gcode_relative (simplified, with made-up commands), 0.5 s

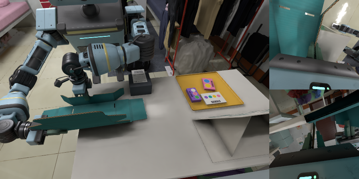R 637 -140 57, -2 98 -22, -99 0 10, 17. L 483 -59 68, -3 0 -100, -100 0 3, 3. Base. Camera 960 132 586, -69 7 -72, 13 99 -3

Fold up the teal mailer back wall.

T1 G91 G1 X-1.4 Y-0.8 Z-11.2 A-0.5 B-1.6 C0.0 S0.0
T2 G91 G1 X1.8 Y0.3 Z-9.0 A-0.1 B-0.5 C0.2 S0.0
